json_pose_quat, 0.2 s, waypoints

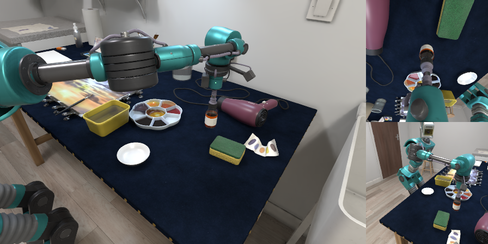R 544 -445 127, 0 0 -100, -86 -50 0, 0. Camera 24 -730 454, 65 50 -57, 63 -78 3
{"arm": {"position": [0.544, -0.445, 0.127], "rotation": [0.001, 0.867, -0.499, -0.001], "gripper": 0.000}}

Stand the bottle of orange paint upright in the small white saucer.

{"arm": {"position": [0.521, -0.435, 0.128]}}
